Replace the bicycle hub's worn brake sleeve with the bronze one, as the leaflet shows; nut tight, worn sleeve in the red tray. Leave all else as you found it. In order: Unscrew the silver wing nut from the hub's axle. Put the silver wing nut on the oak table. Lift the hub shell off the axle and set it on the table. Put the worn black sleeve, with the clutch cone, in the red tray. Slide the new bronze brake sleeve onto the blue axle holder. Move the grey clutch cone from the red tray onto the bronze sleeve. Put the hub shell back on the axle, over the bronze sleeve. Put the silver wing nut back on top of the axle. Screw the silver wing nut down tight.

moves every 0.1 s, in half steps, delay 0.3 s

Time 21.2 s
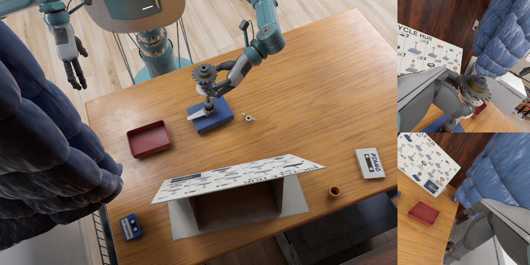C562 R398673398500600500509500400096t515488623i521606624m504606625e325642433 L487693396408538506507500600037t513480624i524428625m506427625e532689488

L532526576
L533528579500502500500
L531530578t509458483e512492574
L530540572e504498568
L527552563502502501500e493508556
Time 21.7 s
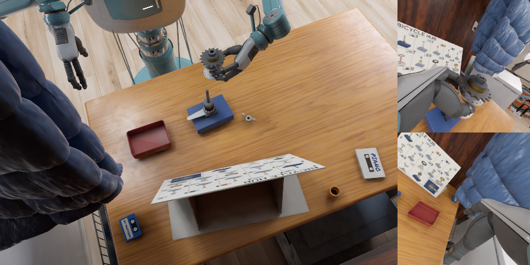C562 R399673398500600500509500400096t515488623i521606624m504606625e325642433 L494695412408538506506500600037t513480624i524428625m506427625e538688503

L519568547e484518537
L512580528e477526516
L505586513e474532499
L501586506500502500500e472532488
L499582502e473530483
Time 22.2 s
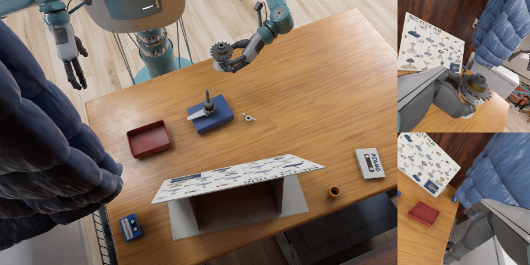C562 R399672398500600500509500400096t515488623i521606624m504606625e325642433 L500709428408538507507500600037t515480624i524428625m506428625e537689519

L500574500e475526480
L500562500e480522484
L500546500e485514487
L500530500e490508490
L499518502e495504494
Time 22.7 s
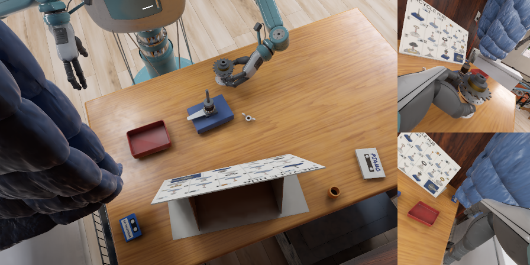C562 R398673398500600500509500400096t515488623i521606624m504606625e325642433 L501731429408537508508500600037t515480624i524428625m506428625e530698517

L502510501
hold
L500500500
hold
hold
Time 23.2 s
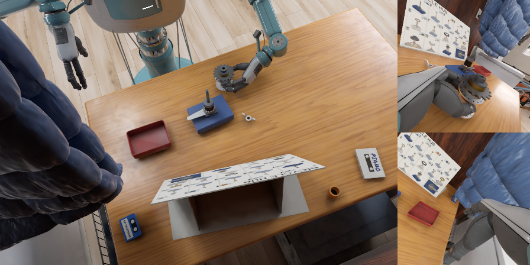C562 R398673398500600500509500400096t515488623i521606624m504606625e325642433 L501738429408537508508500600037t516480625i524428625m506428625e527700514

L500502500500498500500t503477495i498511498m500511497
Lt499500500i500501500m500501500
L499502502500498500500t500501500i500499500m500499500
L499502502t500501500i500498500m500498500
Lt500501500i500498500m500498500
L504500501t500502500i500498500m500498500
L527500499t500507499i500492500m500492500
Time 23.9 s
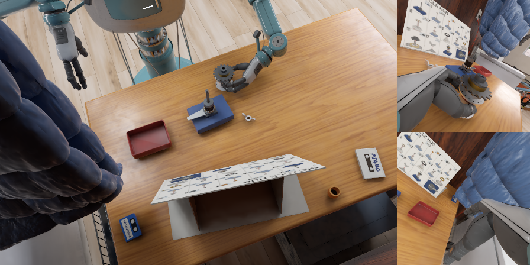C562 R398673398500600500509500400096t515488623i521606624m504606625e325642433 L501738429408537506507500600041t516483625i524427626m506427625e527701514

L552496495t500510499i500488500m500488500
L560482491499502497500t500507500i500491500m500491500
L551464489t500503500i500497500m500497500
L528434488500502493500
L504410483500502490500t500499500
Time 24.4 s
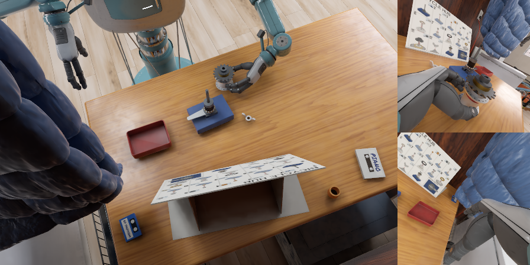C562 R398673398500600500509500400096t515488623i521606624m504606625e325642433 L506738429407537506507500600057t516490624i524418626m506418625e528700512

L487408474497504483500
L476420461495504475500
L471448451494506469500e527464475
L469474447494506467500
L470490445494504467500
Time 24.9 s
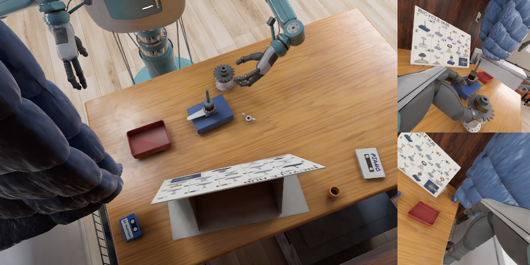C562 R398672398500600500509500400096t515488623i521606624m504606625e325642433 L512721425411545508509500600063t515492624i524415626m506415625e535692511

L470494445494504467500
L467498446495506465500
L467502446493506464500
L467506446493506464500
L466508447494504467500
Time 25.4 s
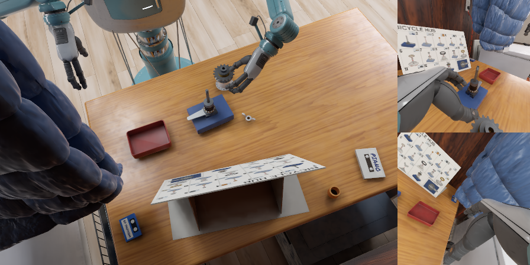C562 R398672398500600500509500400096t515488623i521606624m504606625e325642433 L505714411429570510515501599062t515492624i524415626m506415625e539685501

L470510452494504469500
L475510458495504472500
L485506475497502483500
hold
hold
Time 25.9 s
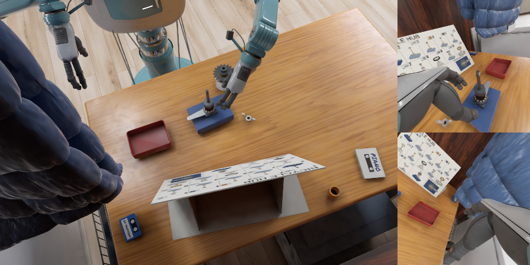C562 R398672398500600500509500400096t515488623i521606624m504606625e325642433 L497716397455589509520500598062t515492624i524415626m506415625e535684486

hold
hold
L486514503t500495500i500504500m500505500
L471526507
L464532507t500495500i500504500m500505500
